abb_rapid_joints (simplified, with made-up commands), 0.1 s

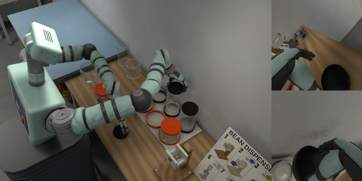R joints 106 47 -85 68 105 -112 127, 668 -233 211, -7 -2 -100, 65 -76 -3, 77, tips 12 -8 104, 18 82 105, 3 82 106. L joints 91 16 -79 96 93 -54 17, 352 -189 74, -3 -3 -100, 10 99 -3, 81, tips 13 18 99, 18 -97 100, 4 -97 101. Torso joints 190. Base. Camera 7 -872 1173, 37 57 -74, 84 -54 0
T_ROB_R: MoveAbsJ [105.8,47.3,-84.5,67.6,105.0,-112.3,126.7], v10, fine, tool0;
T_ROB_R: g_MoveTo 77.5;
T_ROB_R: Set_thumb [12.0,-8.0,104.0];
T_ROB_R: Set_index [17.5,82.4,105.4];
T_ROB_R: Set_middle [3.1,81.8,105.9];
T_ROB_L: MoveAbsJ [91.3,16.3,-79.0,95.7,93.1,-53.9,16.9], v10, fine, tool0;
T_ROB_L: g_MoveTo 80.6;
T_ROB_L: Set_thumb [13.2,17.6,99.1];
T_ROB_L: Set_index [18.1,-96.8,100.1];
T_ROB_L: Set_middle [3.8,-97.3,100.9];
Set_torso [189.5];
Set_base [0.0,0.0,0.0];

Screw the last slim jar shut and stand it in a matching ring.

T_ROB_R: MoveAbsJ [104.8,47.2,-84.8,68.2,103.8,-111.2,127.3], v100, fine, tool0;
T_ROB_R: g_MoveTo 62.4;
T_ROB_R: Set_thumb [15.1,37.3,103.9];
T_ROB_R: Set_index [16.4,44.5,102.3];
T_ROB_R: Set_middle [3.1,72.8,105.9];
T_ROB_L: MoveAbsJ [91.4,14.8,-80.4,94.5,91.6,-54.5,16.7], v80, fine, tool0;
T_ROB_L: Set_thumb [13.5,18.6,99.2];
Set_base [0.1,-0.1,0.0];
